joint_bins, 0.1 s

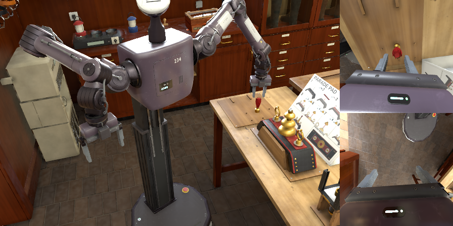R joints 28 136 -15 133 -73 41 122, 284 -393 408, 0 0 -100, 0 100 0, 110. L joints 33 120 -97 100 -28 16 40, 105 628 120, 0 0 -100, 62 79 0, 46. Torso joints 836. Base. Camera 1049 -622 1061, -69 45 -57, 59 81 -7

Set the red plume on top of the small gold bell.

128 128 128 128 128 128 128 255 128 125 126 126 129 128 128 106 128 128 128 128
